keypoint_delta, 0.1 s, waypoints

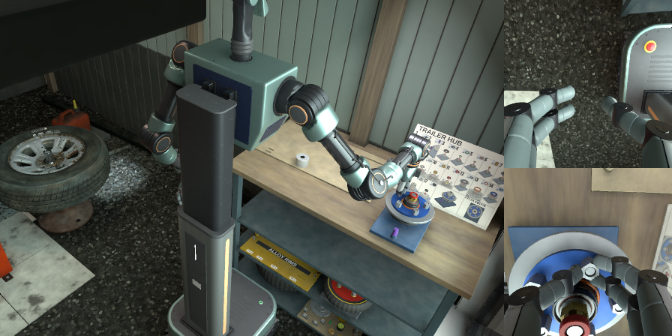R 647 1047 1227, 5 100 7, 54 -8 84, 7, tips 0 -13 144, 12 14 145, -12 9 147. L -233 1369 1434, -11 99 6, 73 12 -67, 30, tips 0 24 145, 12 -23 147, -12 -23 147. Base. Camera 2028, 4 62 79, 100 -6 0

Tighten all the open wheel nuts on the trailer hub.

R497500500504500506500501491t500507497i500494498m500490496 L500500500501501496495499503t500500500i500500500m500500500 B500500500
